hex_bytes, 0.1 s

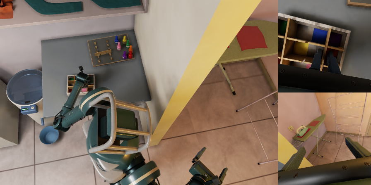R 387 949 123, 65 33 68, 71 5 -71, 110. L -283 1395 707, -3 95 31, 100 0 10, 17. Base. Camera 1433, 6 91 42, 100 -6 0

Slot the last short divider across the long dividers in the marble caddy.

80080080080080080000083680578D800800800D85800800800
